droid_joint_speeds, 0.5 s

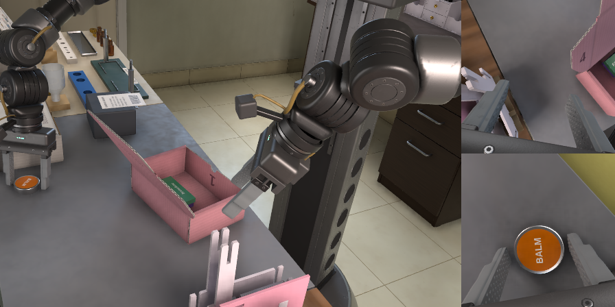R joints 50 26 -71 36 -50 -12 51, 597 -341 17, 16 12 -98, 58 -81 0, 66. L joints 58 42 -71 102 -59 -18 75, 538 169 237, 25 -45 -86, -87 -49 1, 66. Torso joints 898. Base. Camera 1016 500 668, -68 -50 -53, -64 76 10

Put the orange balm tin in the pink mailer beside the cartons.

[0.00, 0.00, 0.00, -0.01, 0.00, 0.01, -0.01, 0.46, 0.00, 0.00, 0.00, 0.00, 0.00, 0.00, 0.00, 0.40, 0.000, 0.000, 0.000, 0.000]
